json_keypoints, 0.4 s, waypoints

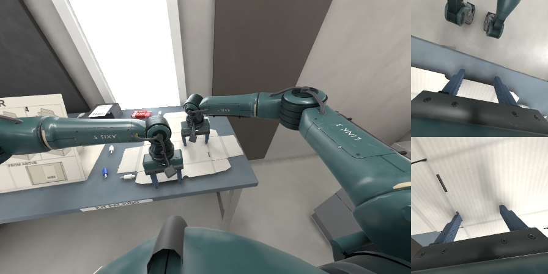R 568 -62 16, 19 0 -98, 1 100 0, 87. L 381 61 20, -13 5 -99, -6 100 6, 65. Base. Camera 108 -17 448, 74 -15 -66, -19 -98 0
{"right": {"points": [545.1, -62.1, 133.8, 567.1, -115.6, 15.8, 568.1, -8.3, 16.1]}, "left": {"points": [396.8, 54.8, 139.0, 378.5, 103.1, 22.6, 383.3, 17.9, 17.9]}, "base": [0.0, 0.0, 0.000]}

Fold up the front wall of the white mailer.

{"right": {"points": [544.3, -59.8, 112.4, 564.5, -117.2, -4.3, 564.5, -9.2, -7.4]}, "left": {"points": [395.1, 55.2, 159.8, 388.2, 103.4, 42.1, 393.5, 18.0, 38.0]}, "base": [-0.1, 0.1, 0.000]}
